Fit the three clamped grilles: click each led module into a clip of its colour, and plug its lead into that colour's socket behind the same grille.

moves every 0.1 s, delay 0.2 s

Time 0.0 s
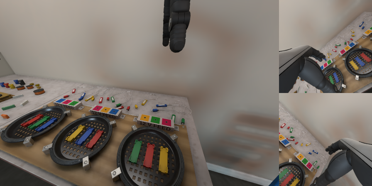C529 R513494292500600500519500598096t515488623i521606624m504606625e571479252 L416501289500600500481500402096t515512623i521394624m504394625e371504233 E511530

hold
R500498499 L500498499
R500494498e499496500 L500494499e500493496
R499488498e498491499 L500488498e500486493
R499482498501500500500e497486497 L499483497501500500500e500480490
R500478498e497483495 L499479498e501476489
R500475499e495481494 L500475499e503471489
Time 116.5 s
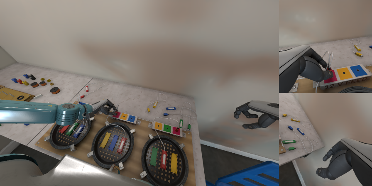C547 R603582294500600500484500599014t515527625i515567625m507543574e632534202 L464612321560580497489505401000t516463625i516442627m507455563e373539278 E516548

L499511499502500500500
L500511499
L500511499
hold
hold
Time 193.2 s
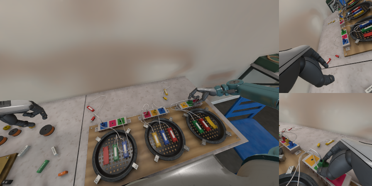C547 R584614341441569458443501582014t515526624i515567625m507544573e623549281 L396582294500600500431500428014t515474624i515433626m506456574e367532208 E484548

R500500500i500499500
hold
hold
R500501499
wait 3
R505492504
R510482508501498500500
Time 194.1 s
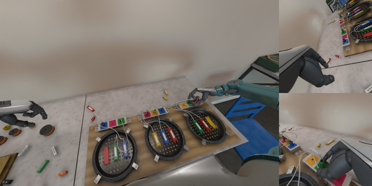C547 R584613341441569458443501582014t515527624i515568625m506543575e623549281 L396582294500600500431500428014t515474624i515433626m506456574e367532208 E484548

R511474511503493497500
R506472512506488494500m500500499
R495473513508486492500
R485478513508485492500
R478485516508485492500
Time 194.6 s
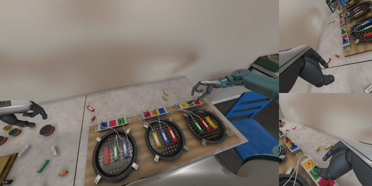C547 R587600347456578456429500571014t515527624i515567625m506543574e622547285 L396582294500600500431500428014t515474624i515433626m506456574e367532208 E484548

R474491518509485493500
R472495519509485494500
R472497519509486494500
R472499519510486494500
R473500518510485495500
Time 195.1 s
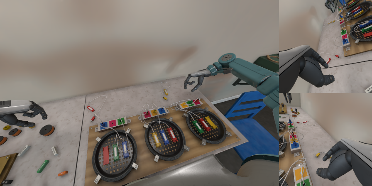C547 R575597356476588460414500551014t515527624i515567625m506543574e613548296 L396582294500600500431500428014t515474624i515433626m506456574e367532208 E484548

R473503518510485496500
R473506517511486496500
R475510516511486497500
R477514515511485497500
R479519513511485498500
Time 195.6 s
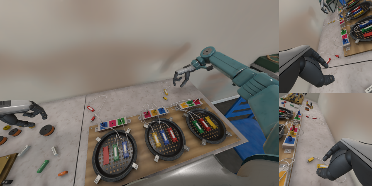C547 R561599366493596474403500525014t515527624i515567625m506543574e600550307 L396582294500600500431500428014t515474624i515433626m506456574e367532208 E484548

R482522511512486499500
R486526509512486499500
R489527507511486499500
R490527505509489500500
R493524504506492500500
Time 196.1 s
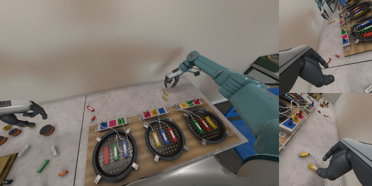C547 R552612373500600494400500498014t515527624i515567625m506543574e589555312 L396582294500600500431500428014t515474624i515433626m506456574e367532208 E484548

R496514502503496500500
hold
hold
hold
hold
